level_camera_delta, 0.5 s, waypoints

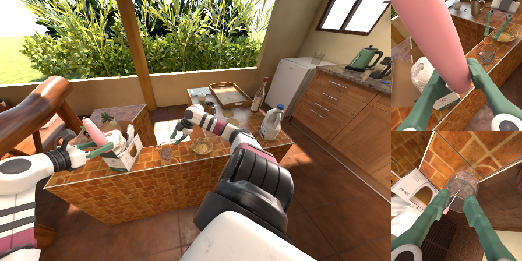R -116 523 505, -56 82 -12, 55 27 -79, 24. L -347 371 334, 35 42 83, 92 0 -39, 32. Camera 660, 0 67 74, 100 0 0

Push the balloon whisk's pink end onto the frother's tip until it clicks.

R537515532527472480500 L500500500500500500468
